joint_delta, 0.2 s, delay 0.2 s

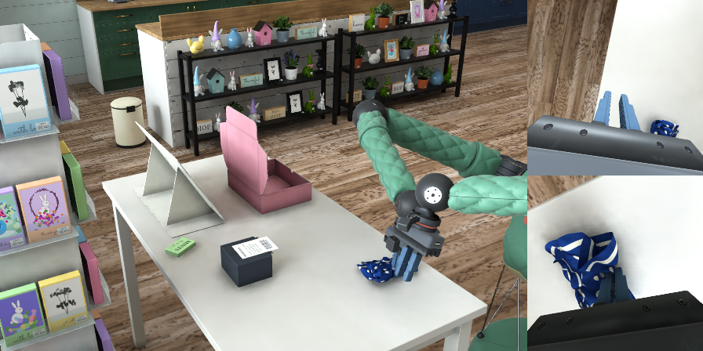R joints 119 27 -109 108 -75 77 -103, 717 3 15, 14 -1 -99, 2 100 -1, 4. L joints 137 35 -126 95 -70 71 55, 847 195 169, 34 3 -94, 8 -100 0, 16. Torso joints 329. Base. Camera 1584 1092 954, -36 -83 -42, -91 40 -2

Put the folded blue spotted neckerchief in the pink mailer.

R505502508498506507497496 L501500500501500500500500
